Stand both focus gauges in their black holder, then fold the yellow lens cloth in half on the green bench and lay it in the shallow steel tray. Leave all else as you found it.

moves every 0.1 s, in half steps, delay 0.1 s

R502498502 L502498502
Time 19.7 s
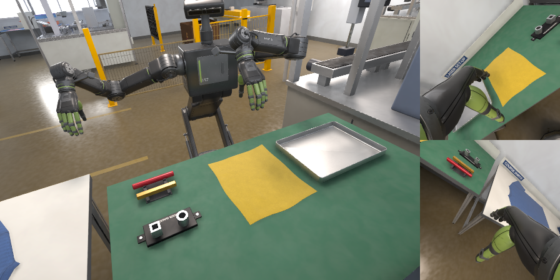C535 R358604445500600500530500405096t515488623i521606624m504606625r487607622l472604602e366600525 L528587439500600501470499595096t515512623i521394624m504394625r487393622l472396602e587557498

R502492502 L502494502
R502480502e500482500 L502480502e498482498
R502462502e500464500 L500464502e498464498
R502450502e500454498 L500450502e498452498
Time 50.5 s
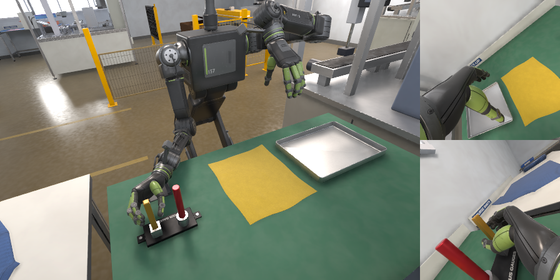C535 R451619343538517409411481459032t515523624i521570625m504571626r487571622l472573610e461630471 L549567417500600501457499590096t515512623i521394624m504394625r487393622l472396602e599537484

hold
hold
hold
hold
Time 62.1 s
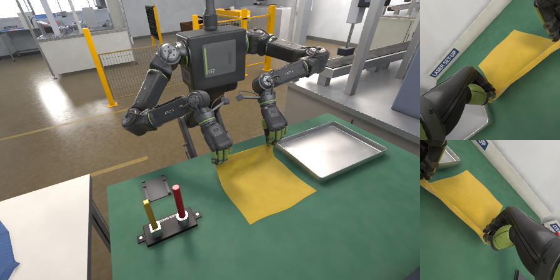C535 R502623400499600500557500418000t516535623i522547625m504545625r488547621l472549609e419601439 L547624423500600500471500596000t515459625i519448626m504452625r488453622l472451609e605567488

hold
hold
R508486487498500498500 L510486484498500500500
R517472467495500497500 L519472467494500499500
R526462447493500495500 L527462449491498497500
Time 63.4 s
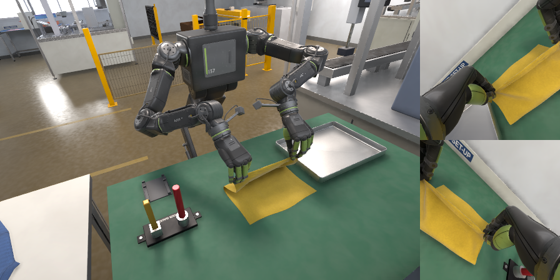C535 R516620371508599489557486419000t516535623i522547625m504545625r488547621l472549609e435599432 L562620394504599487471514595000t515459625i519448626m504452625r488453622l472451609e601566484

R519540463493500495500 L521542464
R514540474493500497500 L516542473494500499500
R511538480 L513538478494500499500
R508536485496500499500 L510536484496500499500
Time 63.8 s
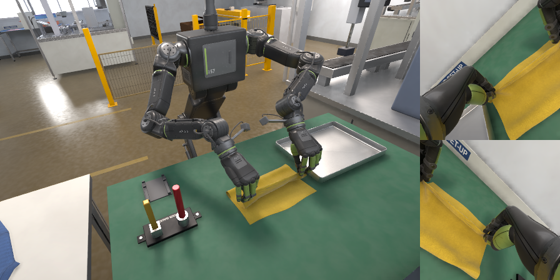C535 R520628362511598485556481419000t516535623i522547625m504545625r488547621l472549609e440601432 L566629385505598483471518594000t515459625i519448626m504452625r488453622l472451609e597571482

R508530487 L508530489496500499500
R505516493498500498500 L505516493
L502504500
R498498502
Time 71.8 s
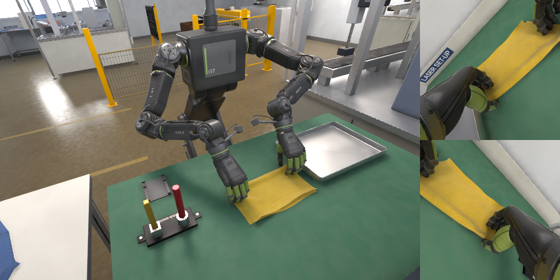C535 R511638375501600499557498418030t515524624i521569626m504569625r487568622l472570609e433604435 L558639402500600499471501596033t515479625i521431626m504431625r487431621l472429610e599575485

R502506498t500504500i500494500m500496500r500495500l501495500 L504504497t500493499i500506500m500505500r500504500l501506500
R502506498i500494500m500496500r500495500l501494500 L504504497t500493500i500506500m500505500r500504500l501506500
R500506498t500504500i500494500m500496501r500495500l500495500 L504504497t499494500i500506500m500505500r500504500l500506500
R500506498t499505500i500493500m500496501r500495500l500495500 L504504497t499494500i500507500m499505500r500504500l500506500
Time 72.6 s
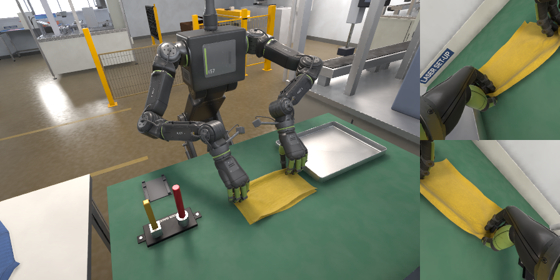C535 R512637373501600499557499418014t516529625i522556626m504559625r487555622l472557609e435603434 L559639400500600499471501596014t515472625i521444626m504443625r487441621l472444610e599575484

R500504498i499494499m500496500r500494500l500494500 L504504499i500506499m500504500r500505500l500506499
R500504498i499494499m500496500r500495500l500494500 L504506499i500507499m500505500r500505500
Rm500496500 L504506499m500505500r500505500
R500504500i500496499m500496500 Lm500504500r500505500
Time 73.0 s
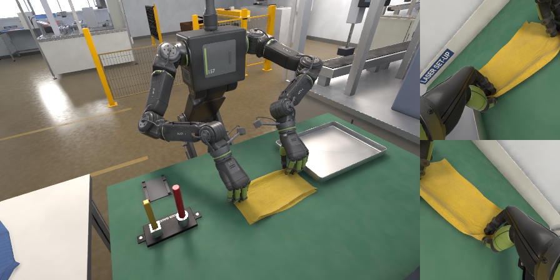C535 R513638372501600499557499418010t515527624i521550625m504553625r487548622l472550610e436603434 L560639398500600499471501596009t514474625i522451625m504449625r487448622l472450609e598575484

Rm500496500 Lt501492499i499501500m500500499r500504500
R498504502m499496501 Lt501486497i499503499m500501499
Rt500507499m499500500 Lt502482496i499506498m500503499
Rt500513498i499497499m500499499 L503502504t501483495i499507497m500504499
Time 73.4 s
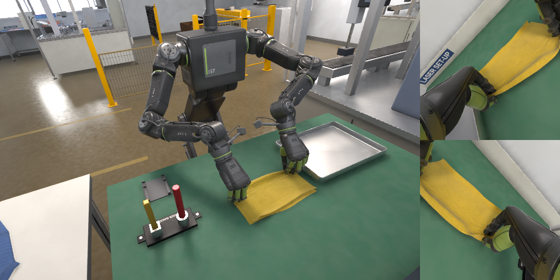C535 R513637372501600499557499418007t515527624i521547624m504550626r487547622l472549609e436603434 L560639398500600499471501596003t515469624i521452625m504449625r487452622l472451609e598575484

R500490498t501519496i499493497m501497498 L504488499502500500500t502479493i499510496m501506498
R502468490502500502500t502522494i499491496m501495498 L507470493t502478493i499510496m501507498
R513448478500498502500t502517494i499492496m500495498 L513450480
R519438469t502516494m500495498 L517438469t502478492
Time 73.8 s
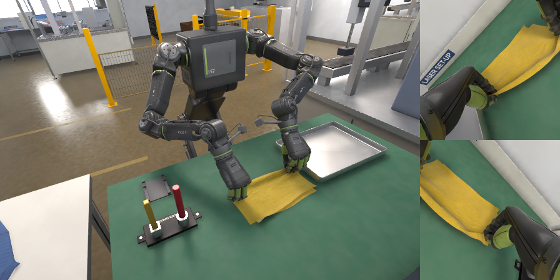C535 R513634370500600500557500418000t515538623i521546624m504548624r487547622l472549609e437601432 L561635397500600500471500596001t516468624i522453625m505451626r487453622l472451609e598573483

R517442469 L517442469t501477492m500507496
R514456476 L512454476
R508474487 L506474487
L503488495500502498500i497511495
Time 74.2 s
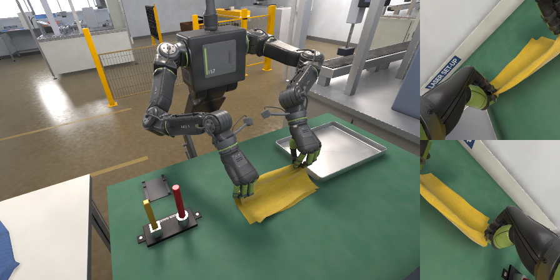C535 R517623363500600500557500418000t514538623i518547624m504548624r487547622l472549609e444595428 L564624390500600500471500596001t516468625i523453625m504451625r487453622l472451609e597568481

Lm501507497
L500498502500500500500
Li495509496
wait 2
R500494502 L500494502i497510495
R503476495 L504476497e497486496
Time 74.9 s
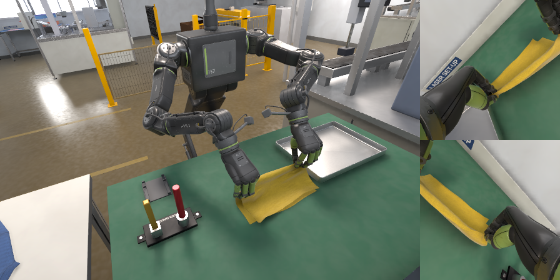C535 R517623363500600500557500418000t514538623i518547624m504548624r487547622l472549609e444594427 L564624390500600500471500596001t516468625i523453624m505452626r487453622l472451609e596567480

R506454489 L507454491e495470491
R510434484 L510434484
R513424482 L513424482
R524416484500502500500 L522418484498500500500
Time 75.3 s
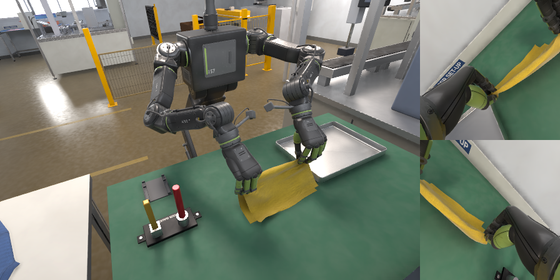C535 R518615361500600500557500418000t514538623i518547624m504548624r487547622l472549609e447590425 L566616387500600500471500596001t516467625i523452625m505452626r487453622l472451609e595562479

R533422493498502498500 L533422493496500501500
R557442513493502497500 L559444513494500499500
R577468537491502495500 L580468534491502497500e558492546
R591486551489502496500 L592486546490502498500e571498564
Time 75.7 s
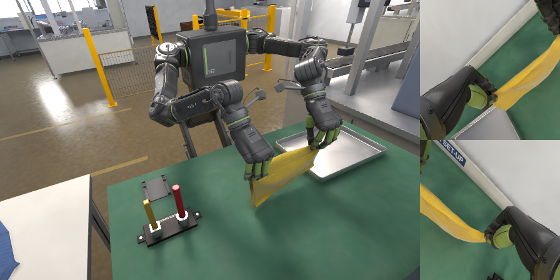C535 R526600359501600498556498417000t514538623i518547624m504548624r487547622l472549609e455582422 L573601386501600498471502596001t516467625i523452625m505452626r487453622l472451609e598556481

R591494555489502496500 L593494552488502498500
R590498557491502493500 L593498552490502498500
R590500557491502493500 L593500552490502498500
R587500555491502493500e555502516 L591500551490502498500
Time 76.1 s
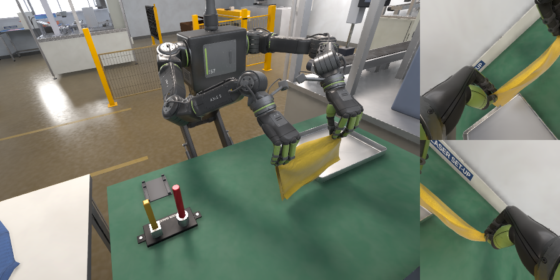C535 R545598370505599491555490417000t514538623i518547624m504548624r487547622l472549609e466584424 L593599396503599490473510596000t516467624i523452625m505452626r487453622l472451609e613557496

R587498553491502493500 L589500551490502498500
R587498553489502494500 L591498551490502498500e536504577
R587500555489502494500 L591500551490502498500e529504572
R587500555491502493500 L591498551489502496500e525502569
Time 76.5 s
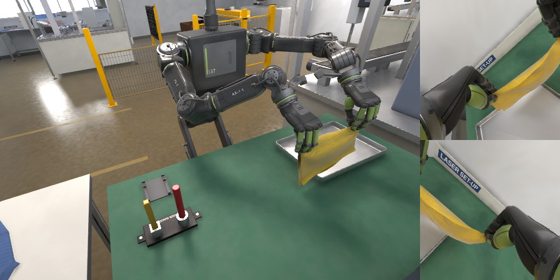C535 R565599381509598484553482417000t514538623i518547624m504548624r487547622l472549609e479584428 L613600406504598482475519595000t516467624i523451625m505452626r487453622l472451609e623559513

R587500553491502493500e560476523 L589500551489502496500
R581500552491502493500e551456514 L585500550490502498500
R574492545491502493500e549442513 L577496543490502498500
R554502536493502495500e541458514 L558500534493502497500
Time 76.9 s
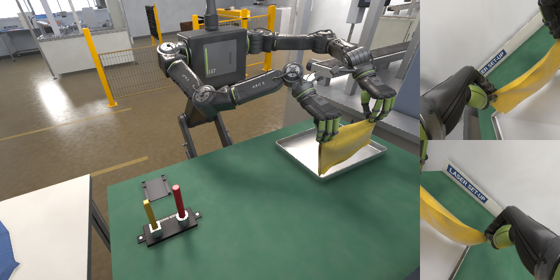C535 R585598392513596477550473418000t514538623i518547624m504548624r487547622l472549609e492579433 L633600417506596474477527593000t516467624i523451625m505452626r487453622l472451609e627559529

R536498525e530470514 L540496522
R516498514e518484509 L518496511498500498500
R503498504500500498500
hold
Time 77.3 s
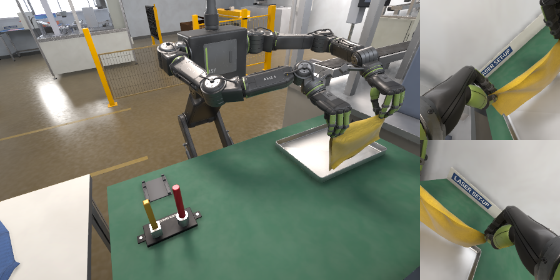C535 R594599398515595474549470418000t514538623i518547624m504547624r487547622l472549609e498572435 L643600422507595470478531593000t516467624i523451625m505452626r487453622l472451609e628559535

R496498501
hold
hold
L496498503
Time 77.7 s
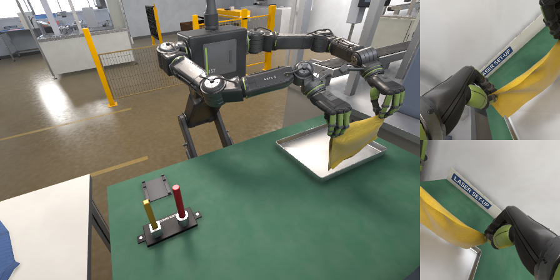C535 R594599398516595474549469418000t514538623i518547624m504547624r487547622l472549609e498572435 L643600422507595470478531593000t516467624i523451625m505452626r487453622l472451609e628559535

R494498501 L494496501
L494496501
L494496501
hold
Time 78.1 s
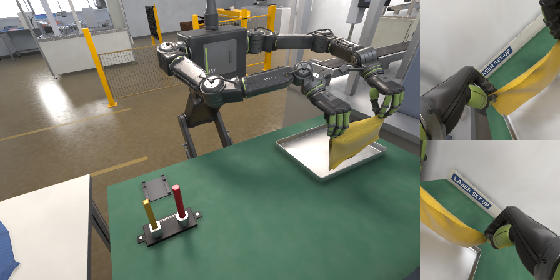C535 R594599398516595474549469418000t514538623i518547624m504547624r487547622l472549609e497573435 L643600422507595470478531593000t516467624i523451625m505452626r487453622l472451609e628559535

hold
R487512510505500503500e495494495 L489514508504502501500
R480530517509500505500e486496490 L482532515509502503500
R479538523509500505500e488494490 L479542523510500502500
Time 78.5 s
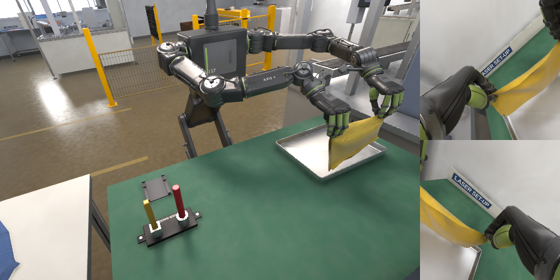C535 R593600399515596475549471418000t514538623i518547624m504547624r487547622l472549609e497572434 L642601422507595471479530593000t516467624i523451625m505452626r487453622l472451609e628559535

R482540529511500506500e493490493 L482542529512500502500
R481542533511500506500e497486492 L483544533512500502500
R481542535511500506500e495484493 L481542533510500502500
R481540535509500505500e497496496 L481540535510500502500
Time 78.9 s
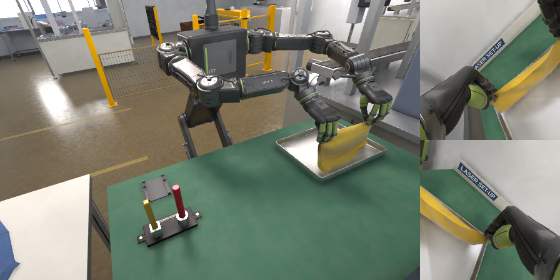C535 R589610405511598482550479416000t514538623i518547624m504547624r487547622l472549609e494571432 L638611428505598479478521595000t516467624i523451625m505452626r487453622l472451609e628561537

R481538535509500505500e496512501 L481540537510500502500
R479540538509500505500e496522503 L479538536510500502500
R481538537509500507500 L479538536510500502500
R481540537509500507500 L481540537510500502500
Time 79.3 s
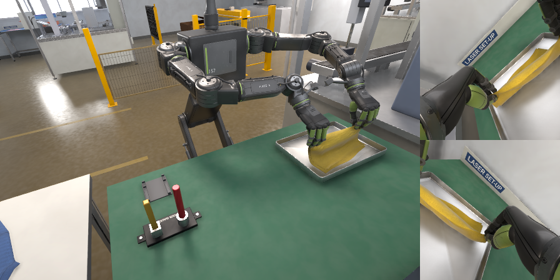C535 R586619412507599488551486415000t514538623i518547624m504548624r487547622l472549609e492572431 L635620436503599487478513597000t516467624i523451625m505452626r487453622l472451609e628562541

R481538537509500505500 L481540537510500502500
R481536537509500505500 L481538537510500500500
R481534535509500505500 L481534535508500501500
R483528533507500503500 L483528531509502503500
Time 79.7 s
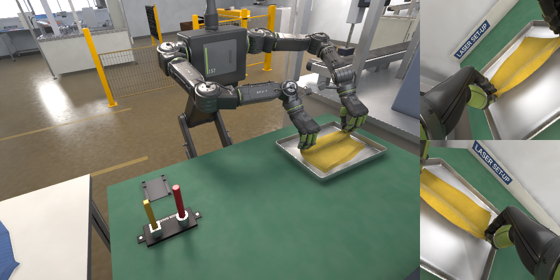C535 R582628420503600495551494414000t514538623i518547624m504548624r487547622l472549609e491577432 L631629444501600494478506597000t516467625i523452625m505452626r487453622l472451609e628563545

R484522529505500503500 L484522529
R488518526505500503500 L486518526504500501500
R489514522504500501500e502504502 L487514522504500501500
R492506513 L492506513504500499500
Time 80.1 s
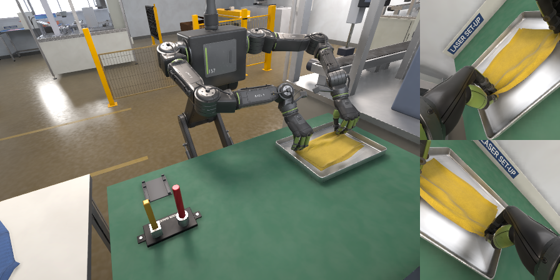C535 R579633427500600499551499414000t514538623i518547624m504548624r487547622l472549609e490581433 L628635451500600499478501598000t516467625i523452625m505452626r487453622l472451609e628564548

hold
L498498500
R498498500
hold
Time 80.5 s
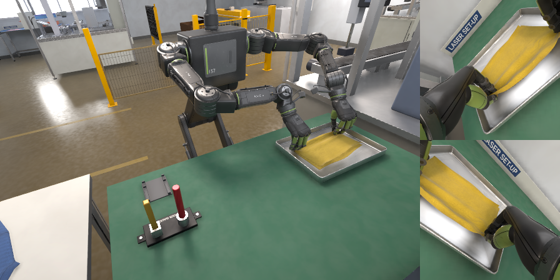C535 R578634428500600500551500414000t514538623i518547624m504548624r487547622l472549609e490581432 L627636452500600500478500598000t516467625i523452625m505452626r487453622l472451609e628564549

hold
R496496503t503513496i502491497m500498499r500502500l500502500 L496494503t501480493i497509496m499504497r500498500l500498501
R496494503t502501499i503503501m500509501r500507500l498509501 Lt500492497i498496500m499493499r500489501l498491502
R496494503t501488501i502519502m500520501r499517500l498521501 L496492503t499506500i500482501m499482500r500480501l499480501
R496492503t500483502i502524501m500517501r500519500l500521500 L496492503t500512500i500479500m500479500r500480500l501479500
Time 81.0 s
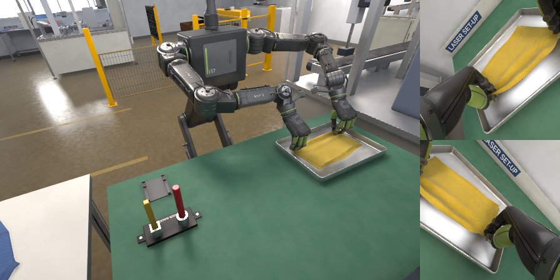C535 R578634429500600500551500414000t515538623i521548625m504550625r487550622l472552610e490581432 L627636453500600500478500598001t515466624i521450625m504450625r487449622l471447610e628564549

R496492503t500486501i500519500m500512500r501513500l501512499 L497492505t500515501i500482500m501484500r501487499l502486499
R497492505i500510499m500508500r501509500l502507499 L497492505t500508501r500493499l502493499
R497492505r500505500 L496490503t500503500i500497500r500497500
R497488505t500499500 L496488503
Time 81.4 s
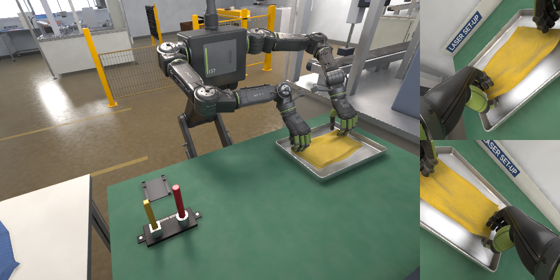C535 R578633429500600500551500414032t515523624i521571625m504569625r488569622l472572610e490580432 L627635453500600500478500598035t515478624i521428626m504429625r488429621l472427610e628564550

R496476503 L495476505
R494462503r500501500 L495462505
R495456505 L497456505
R497460505 L497458505
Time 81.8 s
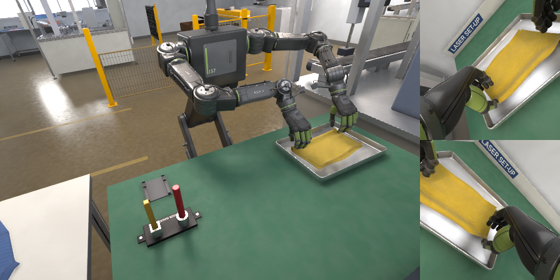C535 R578628430500600500551500414035t515522624i521572625m504572625r487572622l472574609e490578431 L626630454500600500478500598036t515479624i521428626m505428625r487428622l473426609e628563551

R498476502 L496474503
R498492502
hold
hold
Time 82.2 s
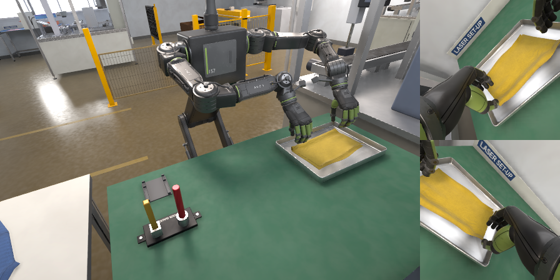C535 R577623430500600500551500414035t515522624i521572625m504572625r488572622l472574609e490576431 L626625454500600500478500598036t515479624i521428626m505428625r487428622l473426609e628561552

R498480498498500498500 L498480498496500499500
R499460496493500497500 L499460496491500497500
R501438492489500496500e507458493 L501438494489500496500
R502428490487500494500e506434489 L503426491489500494500
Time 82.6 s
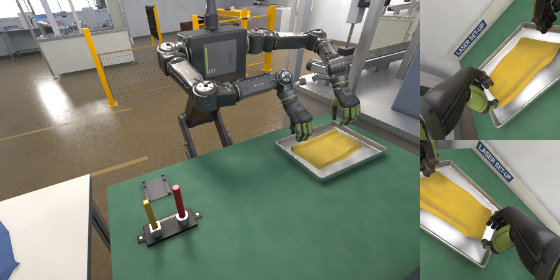C535 R578620430501600498551498414035t515522624i521572625m504572625r488572622l472574609e490574430 L627621453501600497478503598036t515479624i521428626m505428625r487428622l473426609e628561554

R502424490487500494500e505438491 L502422490487500494500
R502430490489500496500e506454497 L500430490489500494500
R503444491491500495500 L501444492491500495500
R501460494493500497500 L499462494493500497500
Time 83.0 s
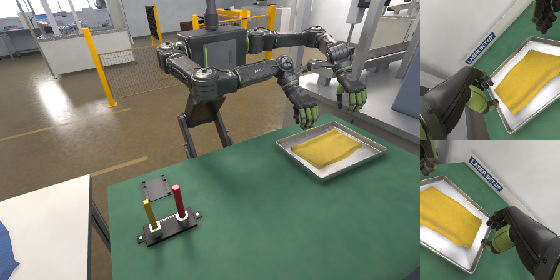C535 R579605427505599489551488415035t515522624i521572625m504572625r488572622l472574609e490563428 L628606451505599489478512597036t515479624i521428626m505428625r487428622l473426609e627558556

R498480498 L500478498
hold
hold
R498498500
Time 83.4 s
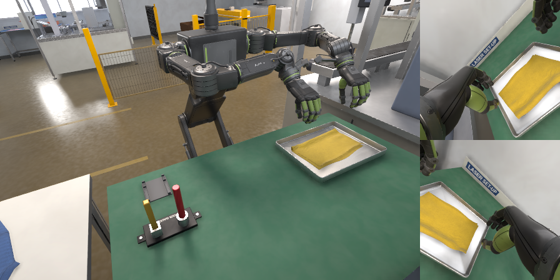C535 R579600426506599486551485415035t515522624i521572625m504572625r488572622l472574609e491560428 L628601450506599486479515596036t515479624i521428626m505428625r487428622l473426609e627557556

hold
hold
hold
hold
